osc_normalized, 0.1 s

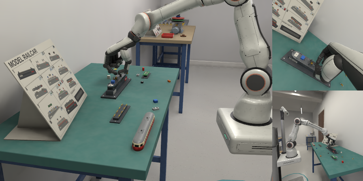R 664 -188 69, 0 -1 -100, 99 -16 0, 0, tips 24 53 155, 27 77 157, 9 62 105, -14 57 94, -30 55 85. Base. Camera 486 1193 485, 6 -94 -34, -100 -6 0

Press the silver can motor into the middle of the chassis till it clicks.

[-0.001, 0.000, -0.012, 0.000, 0.000, 0.000, 1.00, 0.000, 0.006, 0.000, 0.000, 0.000, 0.000, 0.000, 0.000, 0.000, 0.000, 0.000, 0.000, 0.000, 0.000, 0.000, 0.000, 0.000, 0.000]
